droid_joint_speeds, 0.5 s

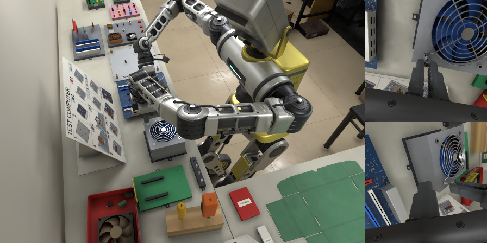R joints 75 84 -92 120 -58 51 -157, 349 -218 144, 7 70 -71, 7 70 71, 0. L joints 95 -11 -104 69 99 -80 73, 417 -119 129, 1 3 -100, 10 99 3, 8. Torso joints 420. Base. Camera 536 562 996, -23 -56 -80, -92 39 -1

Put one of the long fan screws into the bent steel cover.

[0.00, 0.00, 0.00, 0.00, 0.00, 0.00, 0.00, 1.00, -0.06, -0.01, -0.03, -0.02, -0.04, 0.04, 0.00, 1.00, 0.000, 0.000, 0.000, 0.000]
